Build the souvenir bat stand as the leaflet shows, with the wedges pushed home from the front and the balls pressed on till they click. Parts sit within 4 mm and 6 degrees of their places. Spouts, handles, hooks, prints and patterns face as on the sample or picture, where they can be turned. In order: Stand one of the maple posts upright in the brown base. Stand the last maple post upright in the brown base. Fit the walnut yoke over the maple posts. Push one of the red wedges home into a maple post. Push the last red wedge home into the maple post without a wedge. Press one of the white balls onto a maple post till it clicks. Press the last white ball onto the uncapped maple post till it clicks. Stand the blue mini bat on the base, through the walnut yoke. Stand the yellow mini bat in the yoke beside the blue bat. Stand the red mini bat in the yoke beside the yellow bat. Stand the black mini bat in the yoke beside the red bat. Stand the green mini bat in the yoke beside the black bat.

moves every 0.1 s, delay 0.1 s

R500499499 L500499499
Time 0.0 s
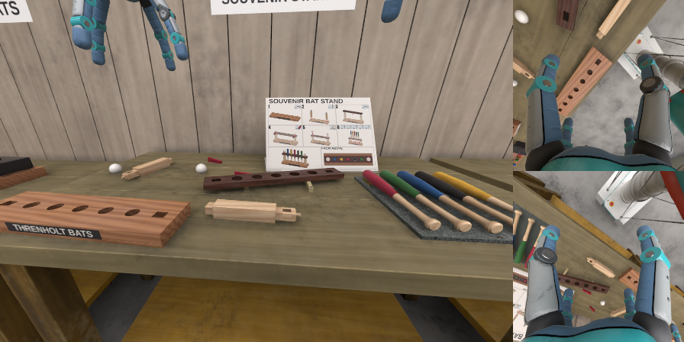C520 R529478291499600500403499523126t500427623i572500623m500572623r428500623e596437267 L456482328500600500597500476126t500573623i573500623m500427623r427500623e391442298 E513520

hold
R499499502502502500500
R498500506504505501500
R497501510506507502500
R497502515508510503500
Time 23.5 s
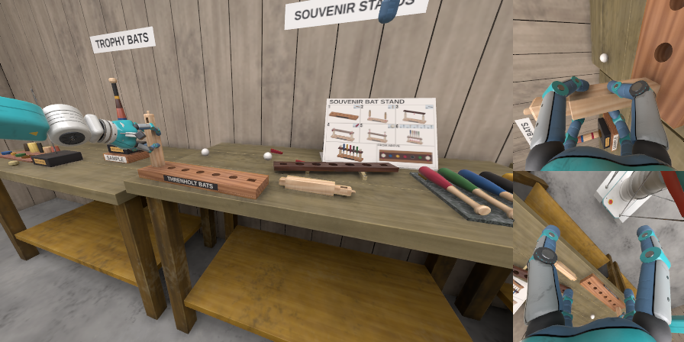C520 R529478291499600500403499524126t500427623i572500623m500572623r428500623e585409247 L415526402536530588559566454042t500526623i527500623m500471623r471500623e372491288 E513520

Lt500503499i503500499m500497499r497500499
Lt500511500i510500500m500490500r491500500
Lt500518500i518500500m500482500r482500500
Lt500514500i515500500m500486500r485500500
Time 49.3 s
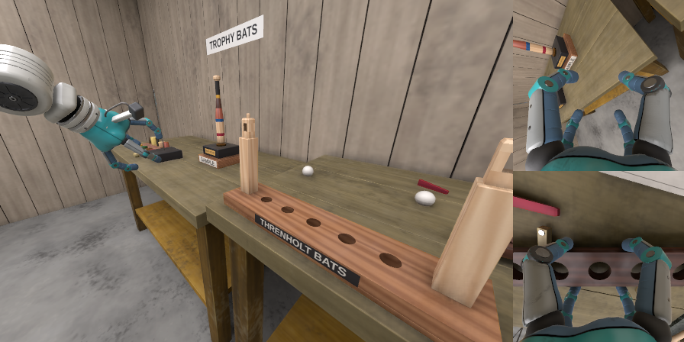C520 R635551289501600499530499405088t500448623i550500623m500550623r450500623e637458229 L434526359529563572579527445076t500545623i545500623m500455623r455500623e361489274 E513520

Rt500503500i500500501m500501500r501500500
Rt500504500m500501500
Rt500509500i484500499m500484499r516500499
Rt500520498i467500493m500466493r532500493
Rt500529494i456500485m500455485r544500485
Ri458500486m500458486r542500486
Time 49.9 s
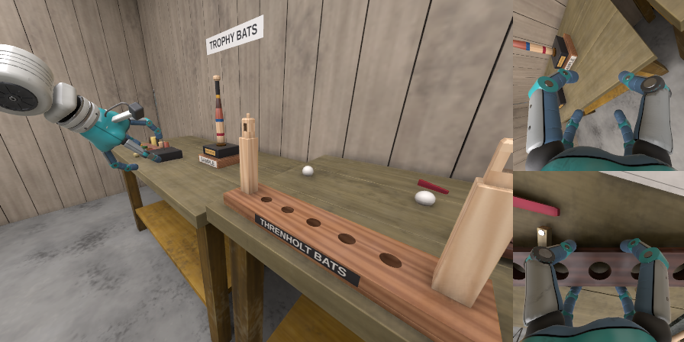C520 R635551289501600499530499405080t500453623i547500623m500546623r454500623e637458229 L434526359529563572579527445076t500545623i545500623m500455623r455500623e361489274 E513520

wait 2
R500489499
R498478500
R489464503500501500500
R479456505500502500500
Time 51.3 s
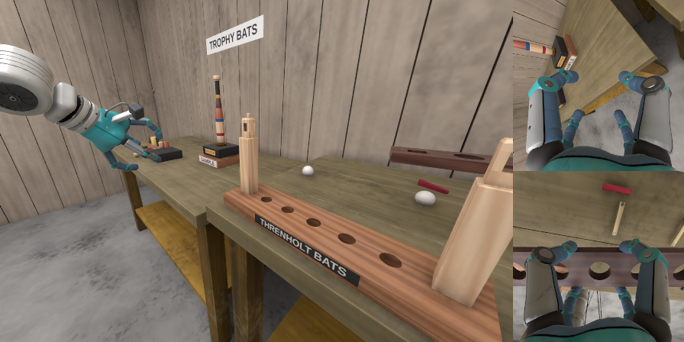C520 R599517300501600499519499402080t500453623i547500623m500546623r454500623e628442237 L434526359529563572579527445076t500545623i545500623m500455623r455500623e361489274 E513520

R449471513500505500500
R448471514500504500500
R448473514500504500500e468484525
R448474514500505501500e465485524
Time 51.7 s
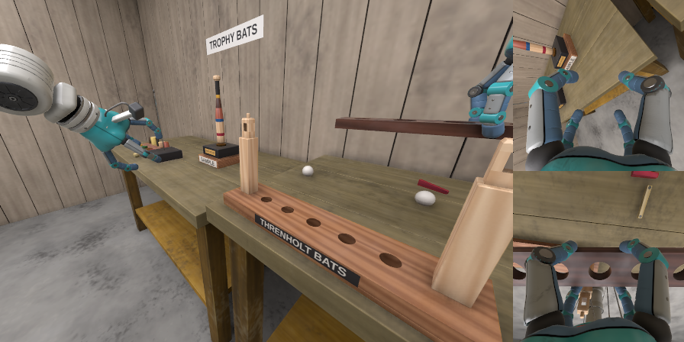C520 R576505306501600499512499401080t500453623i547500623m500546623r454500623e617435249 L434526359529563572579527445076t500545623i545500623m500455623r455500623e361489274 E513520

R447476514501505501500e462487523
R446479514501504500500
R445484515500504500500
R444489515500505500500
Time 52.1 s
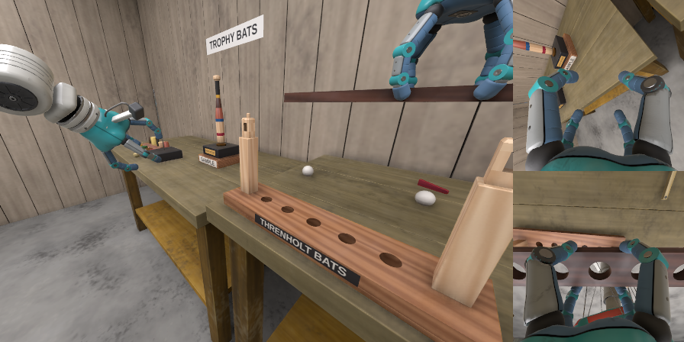C520 R550495313501600500504500400080t500453623i547500623m500546623r454500623e595429262 L434526359529563572579527445076t500545623i545500623m500455623r455500623e361489274 E513520

R445494515501505500500i459501487m499459486r540501487
R449499513501504500500i459501487m499459486r540501487
R466508508i459501487m499459486r540501487
R485513504i459501487m499459486r540501487
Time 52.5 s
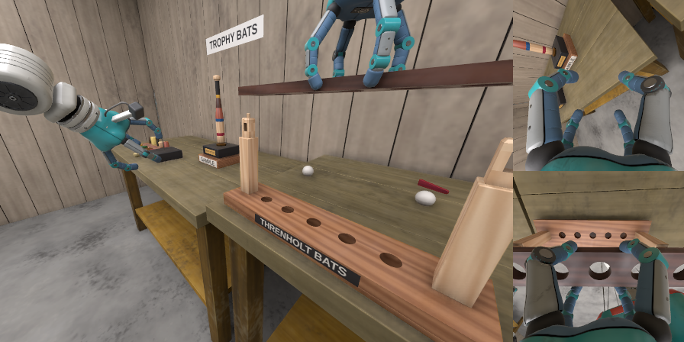C520 R527494320501600500497500400080t500453623i547500623m500546623r454500623e577431270 L434526359529563572579527445076t500545623i545500623m500455623r455500623e361489274 E513520

R497509501i459501487m499459486r540501487
Ri459501487m499459486r540501487
Ri459501487m499459486r540501487
Ri459501487m499459486r540501487
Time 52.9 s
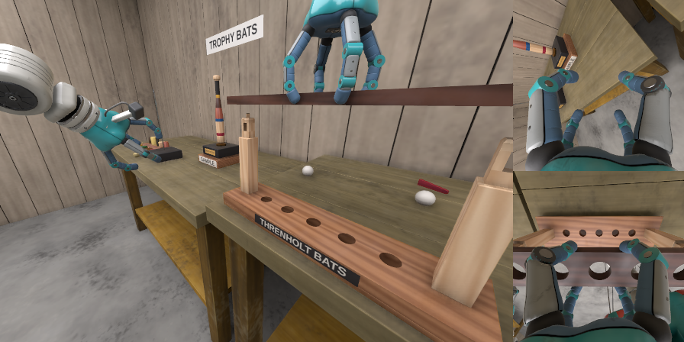C520 R525498321501600500497500400080t500453623i547500623m500546623r454500623e576433271 L434526359529563572579527445076t500545623i545500623m500455623r455500623e361489274 E513520

Ri459501487m499459486r540502487
Ri459501487m499459486r540502487
R500500499i459502487m499459486r540502487
R500502499i459502487m499459486r540502487
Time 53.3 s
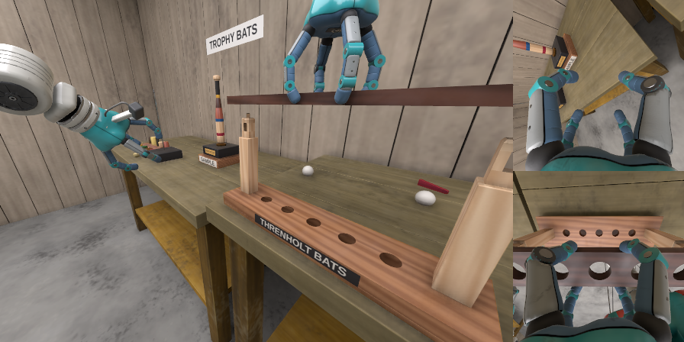C520 R525497321501600500497500400080t500453623i547500623m500546623r454500623e577433271 L434526359529563572579527445076t500545623i545500623m500455623r455500623e361489274 E513520

R501503499i459502487m499459486r540502487
R500503500i459502487m499459486r540502487
R500504500i459502487m499459486r540502487
R500504499i459502487m499459486r540502487
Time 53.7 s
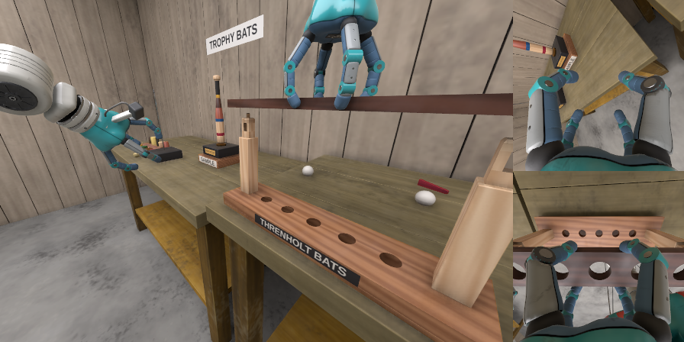C520 R525500321501600500497500400080t500453623i547500623m500546623r454500623e577434271 L434526359529563572579527445076t500545623i545500623m500455623r455500623e361489274 E513520

R500504499i459502487m499459486r540502487
R500504499i459502487m499459486r540502487
R500504499i459502487m499459486r540502487
R500504499i459502487m499459486r540502487
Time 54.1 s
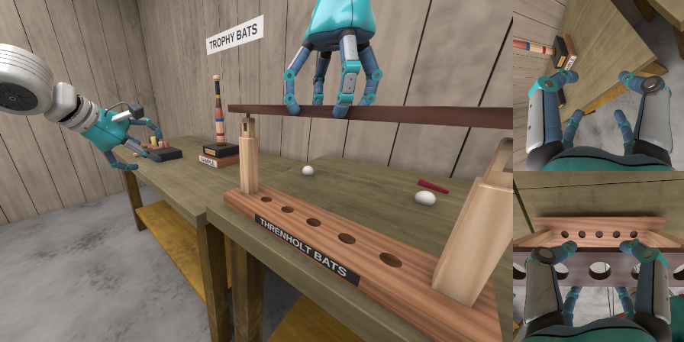C520 R525502321501600500497500400080t500453623i547500623m500546623r454500623e577434272 L434526359529563572579527445076t500545623i545500623m500455623r455500623e361489274 E513520

R500504499i459502487m499459486r540502487
R500504499i459502487m499459486r540502487
R500504499i459502487m499459486r540502487
R500503499i459502487m499459486r540502487
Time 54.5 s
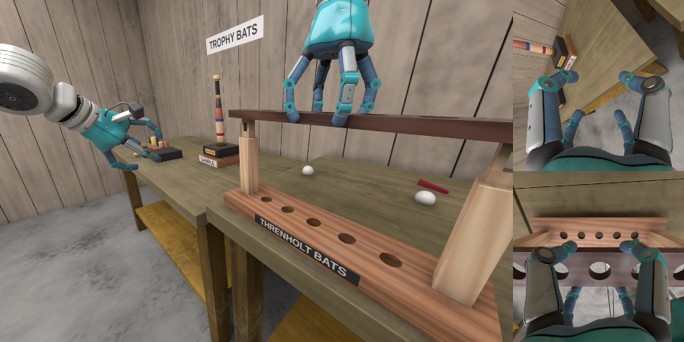C520 R525505321501600500497500400080t500453623i547500623m500546623r454500623e577436272 L434526359529563572579527445076t500545623i545500623m500455623r455500623e361489274 E513520

R500504499i459502487m498459486r540502487
R500505499i459502487m498459486r540502487
R500505499i459502487m498459486r540502487
R500506499i459502487m498459486r540502487
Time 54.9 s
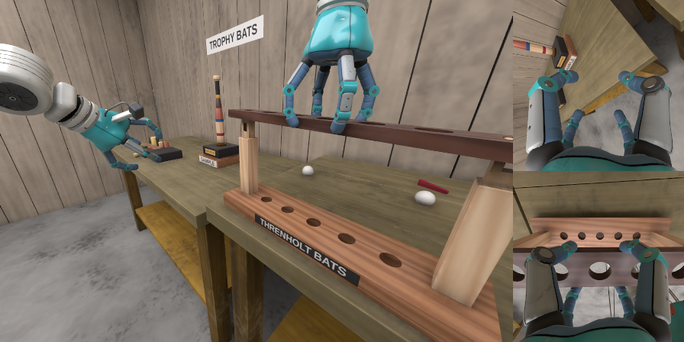C520 R525507321499600501497501400080t500453623i546500623m500546623r454500623e578436273 L434526359529563572579527445076t500545623i545500623m500455623r455500623e361489274 E513520

R500507499i459502487m498459486r540502487
R500498499499500499500i459502487m498459486r540502487
Ri459502487m498459486r540503487
Ri459502487m498459486r540503487
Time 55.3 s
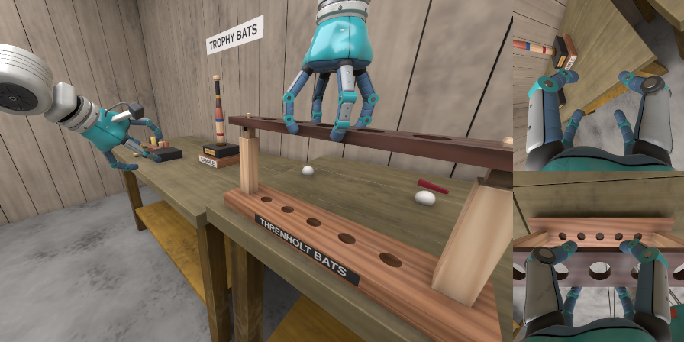C520 R525507321499600501498501400080t500453623i547500623m500546623r454500623e578436272 L434526359529563572579527444076t500545623i545500623m500455623r455500623e361489274 E513520

R500497499499500499500i459503487m498459486r540503487
Ri459503487m498459486r540503487
Ri459503487m498459486r540503487
R500499499i459503487m498459486r540503487
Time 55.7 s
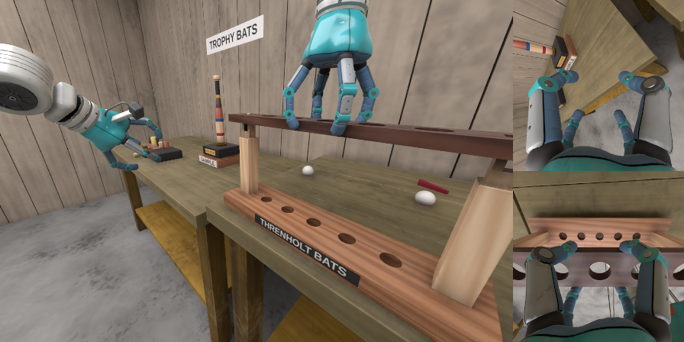C520 R525507321500600500498500400080t500453623i547500623m500546623r454500623e578437273 L434526359529563572579527445076t500545623i545500623m500455623r455500623e361489274 E513520

R500501499499500499500i459503487m498459486r540503487
R500503499i459503487m498459486r540503487
R500504499i459503487m498459486r540503487
R500504499i459503487m498459486r540503487
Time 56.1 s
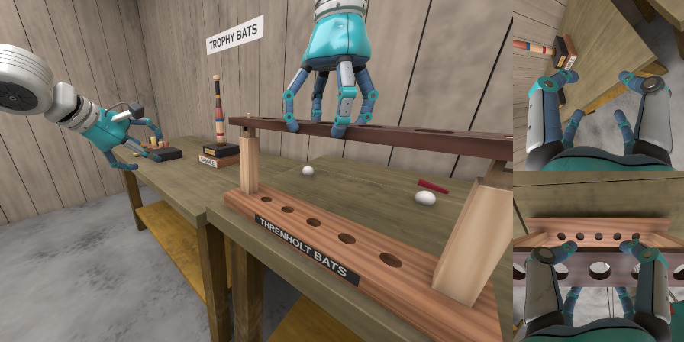C520 R525508321501600499498499400080t500453623i547500623m500546623r454500623e577437273 L434526359529563572579527445076t500545623i545500623m500455623r455500623e361489274 E513520

R500504499i459503487m498459486r540503487
R500504499i459503487m498459486r540503487
R500504499i459503487m498459486r540503487
R500503499i459503487m498459486r540503487
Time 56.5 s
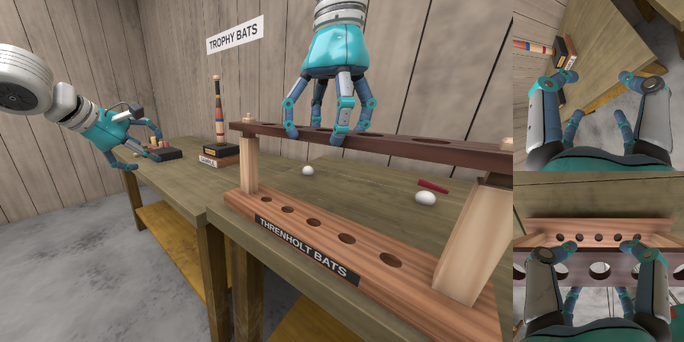C520 R525511321501600499498499400080t500453623i547500623m500546623r454500623e577438274 L434526359529563572579527445076t500545623i545500623m500455623r455500623e361489274 E513520

R500504499i459503487m498459486r540503487
R499504499i459503487m498459486r540503487
R499504499499500499500i459503487m498459486r540503487
R500504499i459503487m498459486r540503487
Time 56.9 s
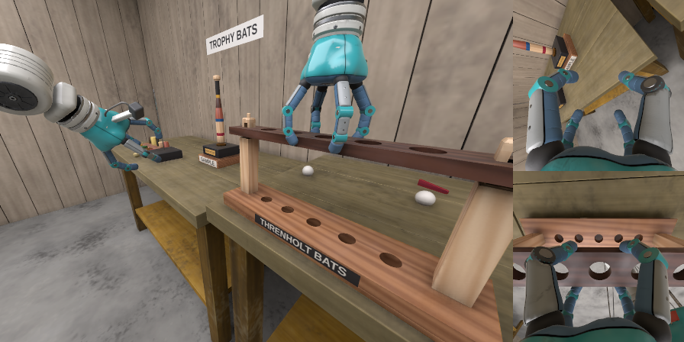C520 R525513321501600499498499400080t500453623i547500623m500546623r454500623e577440274 L434526359529563572579527445076t500545623i545500623m500455623r455500623e361489274 E513520

R500503499i459503487m498459486r540503487
R500501499i459503487m498459486r540503487
Ri459503487m498459486r540503487
Ri459503487m498459486r540503487
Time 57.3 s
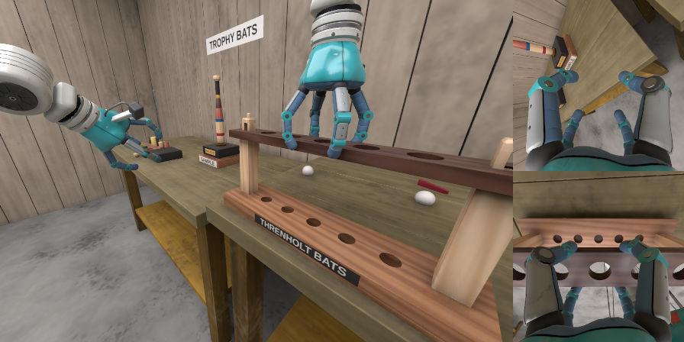C520 R525515321501600499498499400080t500453623i547500623m500546623r454500623e577440275 L434526359529563572579527445076t500545623i545500623m500455623r455500623e361489274 E513520

Ri459503487m498459486r540503487
Rt500518497i472502494m498471493r528502494
R500500499t500504500i493501500m500493500r507501500
R500499499t500499500i501500500m500501500r499500500
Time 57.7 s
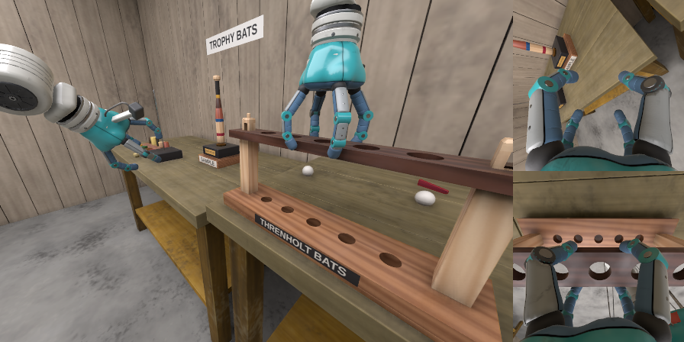C520 R525515321501600499498499400080t500453623i547500623m500546623r454500623e577440275 L434526359529563572579527445076t500545623i545500623m500455623r455500623e361489274 E513520

Rt500498500i502500500m500502500r498500500
Rt500497500i503500500m500503500r497500500
Rt500495500i505500500m500505500r495500500
Rt500487500i513500500m500513500r486500500
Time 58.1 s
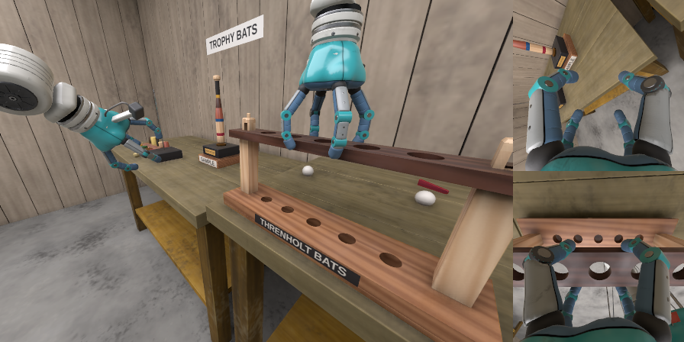C520 R525514321502600499498499400087t500449623i550500623m500549623r451500623e576440275 L434526359529563572579527445076t500545623i545500623m500455623r455500623e361489274 E513520

Rt500488500i514500499m500514500r486500500
R500498499t500494500i507500499m500508500r492500500
Rm500502500r498500500
Rm500499500r501500500
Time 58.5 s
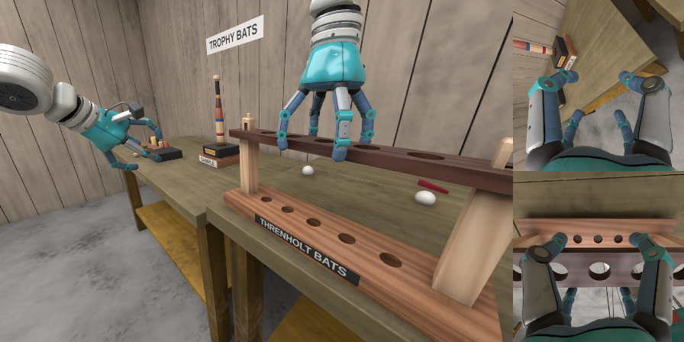C520 R525515321502600498498498400110t500438623i562500623m500562623r439500623e576440275 L434526359529563572579527445076t500545623i545500623m500455623r455500623e361489274 E513520

Rt500501500i499500500
hold
hold
R500488499
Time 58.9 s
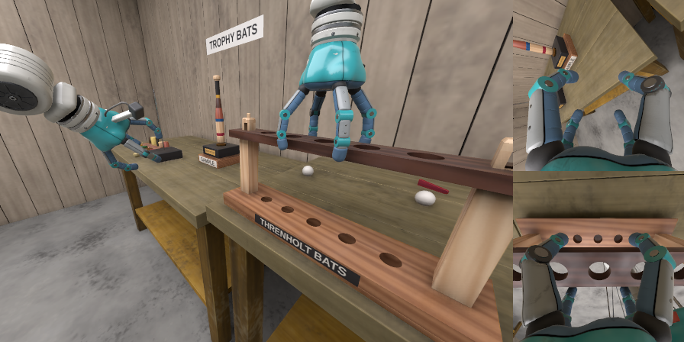C520 R525515321502600498498498400108t500440623i561500623m500561623r439500623e576440275 L434526359529563572579527445076t500545623i545500623m500455623r455500623e361489274 E513520

R500477499
R499472499
R499475498
R500484499
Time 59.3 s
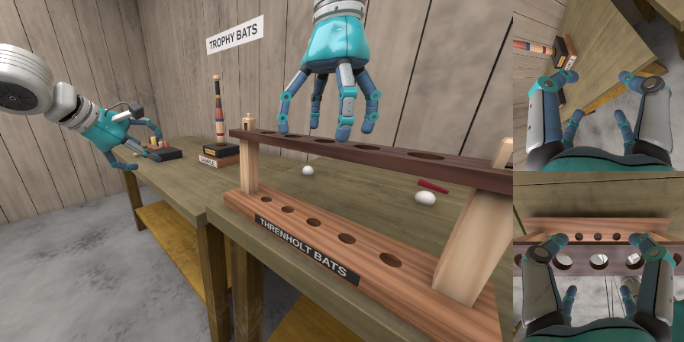C520 R525507321502600499498499400108t500440623i561500623m500561623r439500623e576437273 L434526359529563572579527445076t500545623i545500623m500455623r455500623e361489274 E513520

hold
R500498499
hold
R501498499t500504500i495500500m500496500r504500500
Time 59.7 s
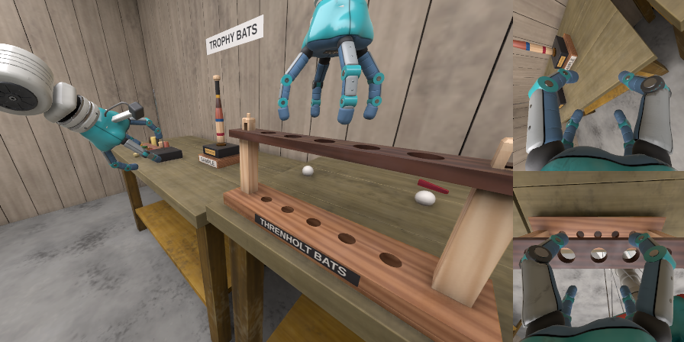C520 R525503321502600498498499400108t500440623i561500623m500561623r439500623e576436273 L434526359529563572579527445076t500545623i545500623m500455623r455500623e361489274 E513520

R509498503500496500500t500511500i487500500m500489500r512500500
R519498506500491500500t500511500i487500500m500489500r512500500
R534497512500484501500t500509500i487500500m500489500r512500500
R547496516500478501500t500505500i487500500m500489500r512500500
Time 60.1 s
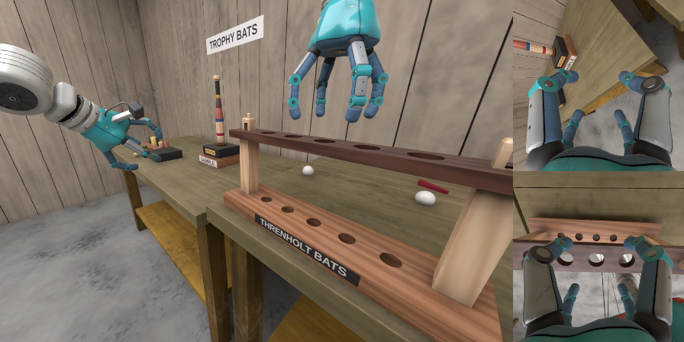C520 R529503322502600498504498400091t500448623i551500623m500553623r448500623e579436272 L434526359529563572579527445076t500545623i545500623m500455623r455500623e361489274 E513520

R553500514500474500500t500504500i488500500m500488500r512500500
R556507510500472500500t500505500i488500500m500488500r512500500
R556513504500472500500t500507500i488500500m500488500r512500500e535512490
R555518500501472501500t500511500i488500500m500488500r512500500e535512488
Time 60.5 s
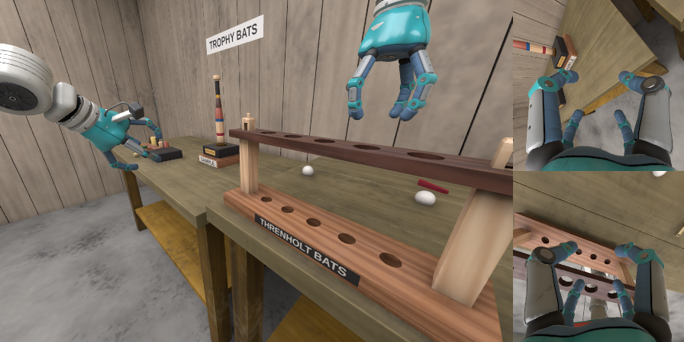C520 R552504328501600498540498408073t500454623i538500623m500540623r461500623e593441270 L434526359529563572579527444076t500545623i545500623m500455623r455500623e361489274 E513520

R554521498501472501500t500512500i493500500m500488500r511500500
R553523496500473500500t500512500i495500500m500494500r505500500
R552524494500473500500t500511500i497500500m500494500r504500500
R551525493501473500500t500506498i489500496m500489496r511500496
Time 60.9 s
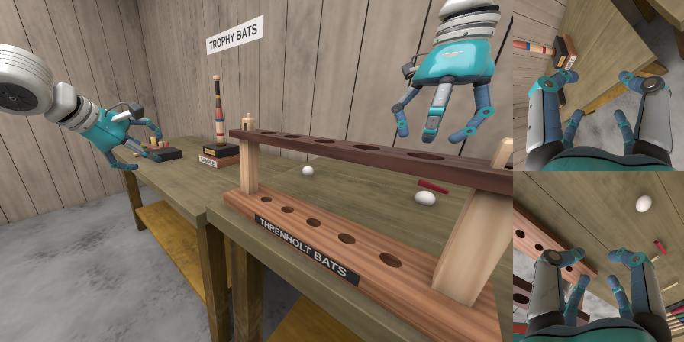C520 R576514328500600499574499433047t500467623i527500623m500528624r473500623e608448264 L434526359529563572579527444076t500545623i545500623m500455623r455500623e361489274 E513520

R551526493501473500500t500502500i498500500m500498500r502500500
R551527493500473500500t500505499i494500498m500493498r507500498
R551526493500474500500t500512496i486500494m500485493r514500494
R549527493501474500500t500501500i500500501m500499500r501500500e516515486
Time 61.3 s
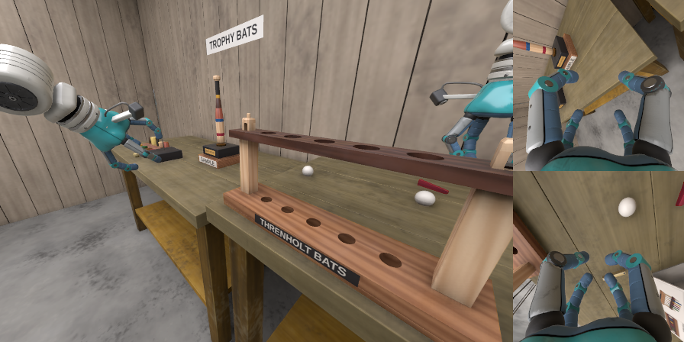C520 R601527324500600499596500472032t500475622i521500621m500521622r479500622e622458256 L434526359529563572579527444076t500545623i545500623m500455623r455500623e361489274 E513520

R545531493501476500500i506500502m500507502r493500502
R537533494501481500500t500494503i511500504r489500504
R522530497500489500500
R507522499500496499500i503500501m500503501
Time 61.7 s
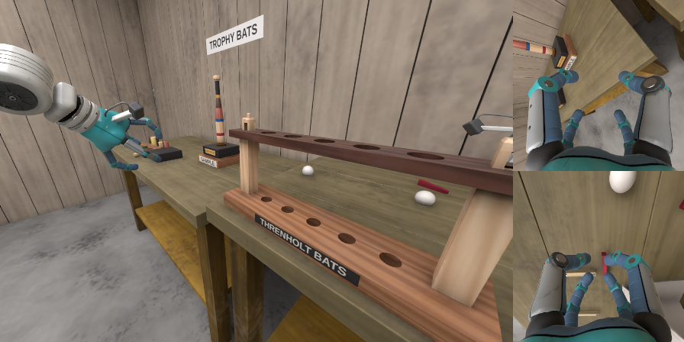C520 R618540322499600500600501501033t500476622i522500622m500522622r478500622e625464253 L434526359529563572579527445076t500545623i545500623m500455623r455500623e361489274 E513520

R499511500
hold
hold
hold
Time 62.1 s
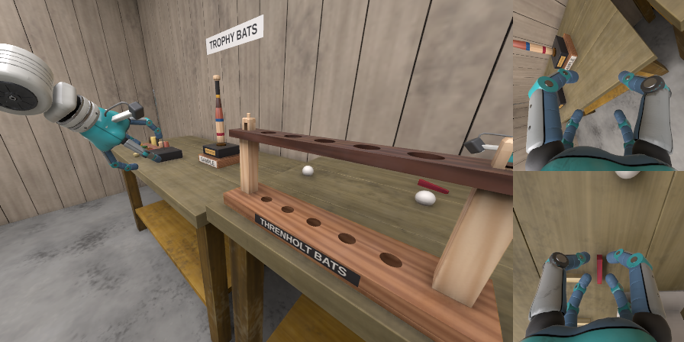C520 R620546322500600499600500505037t500475623i525500623m500525623r475500623e625468254 L434526359529563572579527445076t500545623i545500623m500455623r455500623e361489274 E513520

hold
R500498499
R500500499
R499504500500499500500
R499510501
R499515501
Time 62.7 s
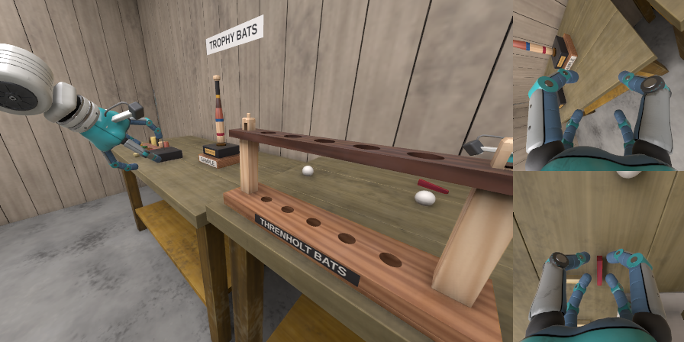C520 R619548322500600499600500505037t500475623i525500623m500525623r475500623e625469254 L434526359529563572579527445076t500545623i545500623m500455623r455500623e361489274 E513520

R499515500
R500510499
R500505499
hold
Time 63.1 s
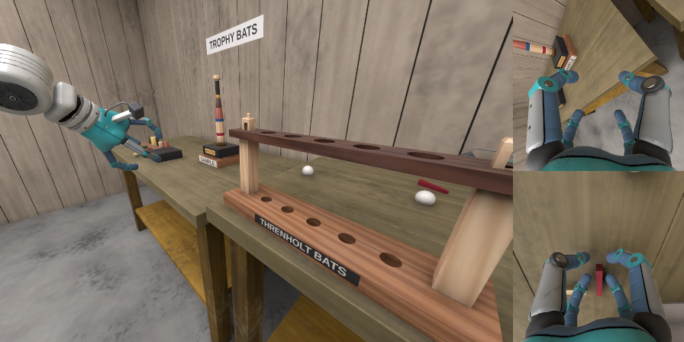C520 R619554322500600499600500506037t500475623i525500623m500525623r475500623e624472255 L434526359529563572579527445076t500545623i545500623m500455623r455500623e361489274 E513520

hold
hold
Rt500509500i492500500m500492500r508500500
Rt500512500i488500500m500488500r511500500
Rt500513500i488500500m500488500r512500500
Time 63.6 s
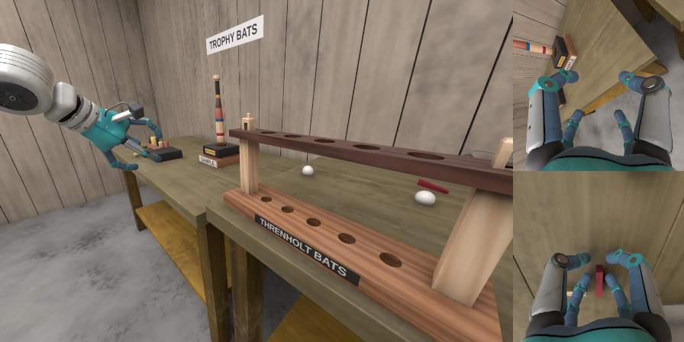C520 R619554322500600499600500506025t500481624i520500623m500520623r480500623e624472255 L434526359529563572579527445076t500545623i545500623m500455623r455500623e361489274 E513520

Rt500503499i495500499m500495499r505500499
Rt500506497i492500496m500491496r508500496
Rt500509495i486500492m500485492r515500492
Rt500515492i480500488m500478487r521500487
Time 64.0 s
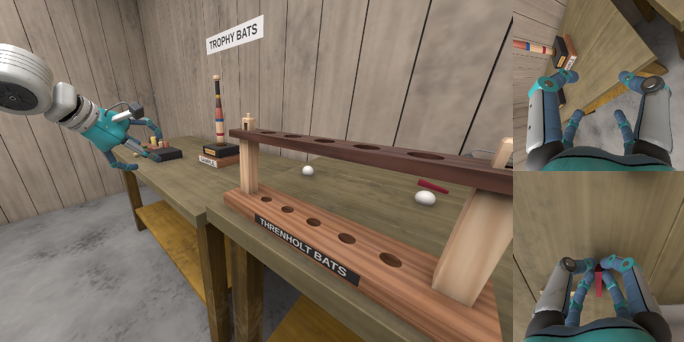C520 R619554322500600499600500506012t500488622i511500621m500514623r486500622e624472255 L434526359529563572579527445076t500545623i545500623m500455623r455500623e361489274 E513520

Ri484500490
Rt500509494m500480487r520500487
Rt500508495i487500492r521500487
Rt500505497i490500495m500483490r518500490
hold
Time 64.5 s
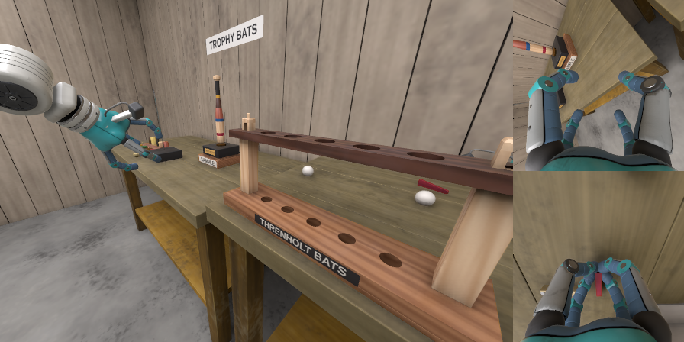C520 R619554322500600499600500506006t500493620i507500619m500512622r487500622e624472255 L434526359529563572579527445076t500545623i545500623m500455623r455500623e361489274 E513520

Ri490500494
Rt500506496
Rm499483490
R500492499m499483490
R500481499m499483490
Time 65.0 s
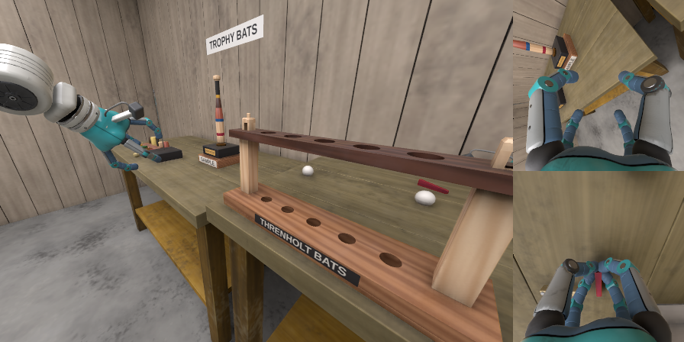C520 R619554322500600499600500506006t500493620i507500620m500512622r487500622e624472255 L434526359529563572579527445076t500545623i545500623m500455623r455500623e361489274 E513520

R499472499i491501494m499483490
R499469499m499483490
R500476499i491501494m499483490r518501490
R500488500m499483490r518501490
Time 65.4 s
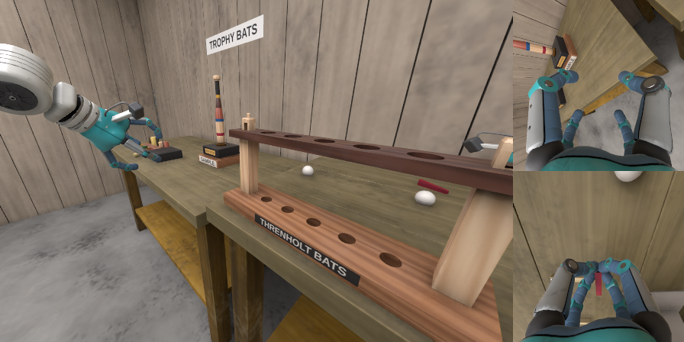C520 R619544322500600499600500506006t500493620i507500619m500512622r487500622e625467253 L434526359529563572579527445076t500545623i545500623m500455623r455500623e361489274 E513520

Ri491501495m499483490r518501490
Ri491501495m498483490r518501490
Ri491501495m498483490r518501490
Ri491501495m498483490r518501490 B498500496
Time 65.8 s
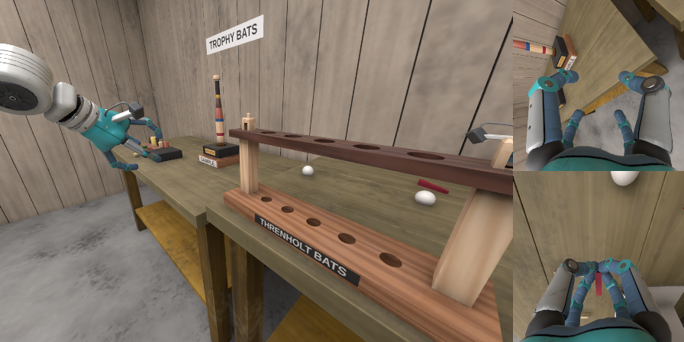C520 R619541322500600499600500506006t500493620i507500619m500512622r487500622e625466253 L434526359529563572579527445076t500545623i545500623m500455623r455500623e361489274 E513520

Ri491501495m498483490r518501490 B494500483
R501498497i491501495m498483490r518501490 B488500464
Ri491501494m498483490r518501489 L501497498 B483500448
Ri491501494m498483490r518501489 B480498440
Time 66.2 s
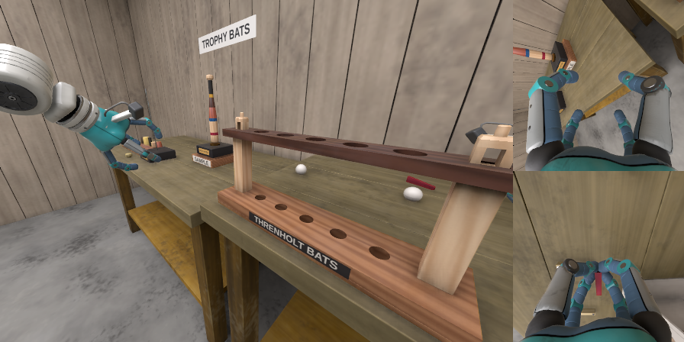C520 R619541322500600499600500505006t500493620i507500619m500512622r487500622e626466249 L434526359529563572579527444076t500545623i545500623m500455623r455500623e362489276 E513520

R500499500i491501495m498483490r518501490 L501499501 B480497436
R500499500i491501495m498483490r518501489 B482495436
Ri491501495m497483490r518501489 B486494444
Ri491501495m497483490r518501489 B492492460
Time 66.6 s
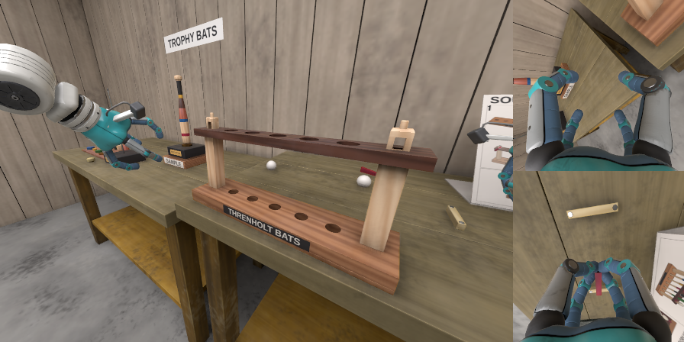C520 R620541322500600499600500505006t500493620i507500619m500512622r487500622e626466253 L434526359529563572579527445076t500545623i545500623m500455623r455500623e362489275 E513520

R500500501i491501495m497483490r518501489 L500500500
R499500502i491501495m497483490r518501489
R498499501i491501495m497483490r518501489 L498499499
R498497499i491501495m497483490r518501489
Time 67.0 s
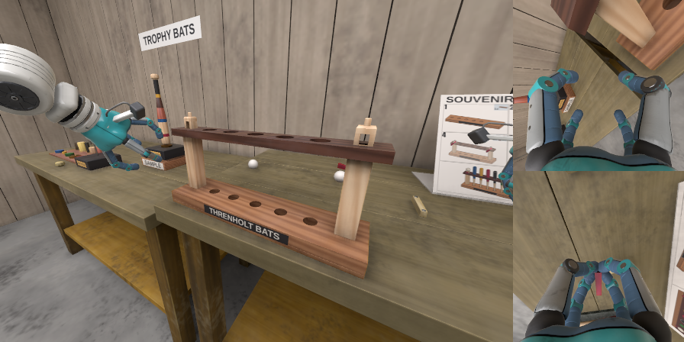C520 R619542322500600499600500506006t500493620i507500619m500512622r487500622e625466252 L434526359529563572579527444076t500545623i545500623m500455623r455500623e361489274 E513520

Ri491501495m497483490r518501489 L499498498
Ri491501495m497483490r518501489
Ri491501495m497483490r518501489
Ri491501495m497483490r518501489
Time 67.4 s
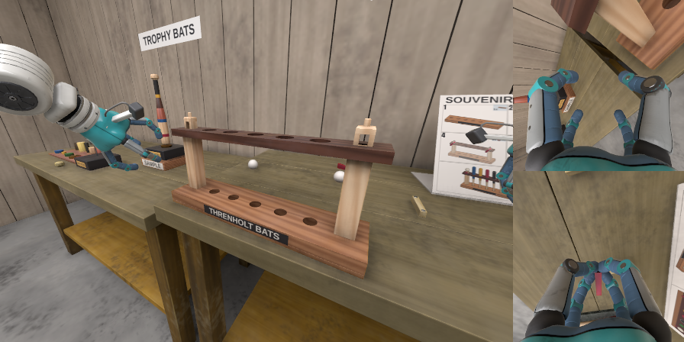C520 R619541322500600499600500506006t500493620i507500619m500512622r487500622e625466253 L434526359529563572579527444076t500545623i545500623m500455623r455500623e361489274 E513520

Ri491501495m497483490r518501489
Ri491501495m496483490r518501489
R495496497500498500500i491501495m496483490r518501489 L502494497499499499500t500508500i508500500m500492500r492500500 B500500500
R487492493500493500500i491501495m496483490r518501489 L506486493496497499500t500512500i512500500m500488500r488500500
